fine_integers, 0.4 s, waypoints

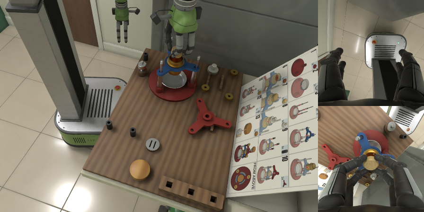R 429 -357 1030, 0 0 -100, -32 95 0, 15, tips 19 -16 146, 18 15 146, -18 13 146, -18 -13 146. L 208 161 696, 0 0 -100, 0 -100 0, 126, tips 18 74 147, 18 -74 147, -18 -74 147, -18 74 147. Base. Camera 330 -929 1526, 6 58 -81, 100 -2 6
42931,-35702,102970,5086,-30999,-22,1514,1860,-1568,14600,1842,1545,14616,-1842,1286,14596,-1842,-1338,14581,20793,16073,69576,31415,-2,-34,12610,1842,7400,14657,1842,-7405,14655,-1842,-7405,14655,-1842,7407,14654,0,0,0

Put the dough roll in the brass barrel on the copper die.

43002,-35706,101924,5083,-30990,-1,52,1808,-1170,14479,1842,912,14426,-1842,1030,14538,-1842,-1110,14536,20792,16074,69590,31420,1,-23,12610,1842,7402,14656,1842,-7409,14653,-1842,-7409,14653,-1842,7410,14652,4,9,1
